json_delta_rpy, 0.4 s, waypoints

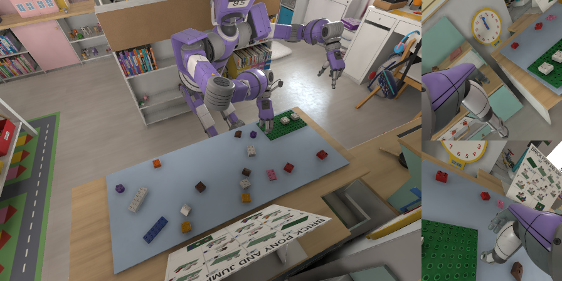R 448 -77 71, 2 1 -100, 78 -63 1, 51, tips 15 14 124, 24 80 126, 7 80 125, -10 40 65. L 500 311 162, 0 0 -100, -90 43 0, 71, tips 15 12 123, 15 -104 124, 6 -44 74, -10 -41 66. Base. Camera 789 -665 753, -51 38 -77, 65 76 -5

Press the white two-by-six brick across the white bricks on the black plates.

{"right": {"position": {"x": -25.5, "y": -141.4, "z": 0.2}, "rotation": {"roll": -0.4, "pitch": 0.4, "yaw": -24.9}, "thumb": {"thumb_x": 0.1, "thumb_y": 0.1, "thumb_z": 0.0}, "index": {"index_x": 0.0, "index_y": 0.1, "index_z": 0.0}, "middle": {"middle_x": 0.0, "middle_y": 0.1, "middle_z": 0.0}, "ring": {"ring_x": 0.0, "ring_y": 0.0, "ring_z": 0.2}}, "left": {"position": {"x": 0.2, "y": -0.2, "z": 0.0}, "rotation": {"roll": 0.1, "pitch": 0.0, "yaw": 0.0}, "thumb": {"thumb_x": -0.1, "thumb_y": -0.3, "thumb_z": 0.1}, "index": {"index_x": -0.1, "index_y": -2.0, "index_z": -0.2}, "middle": {"middle_x": 0.0, "middle_y": 0.0, "middle_z": -0.1}, "ring": {"ring_x": 0.0, "ring_y": 0.0, "ring_z": -0.1}}}
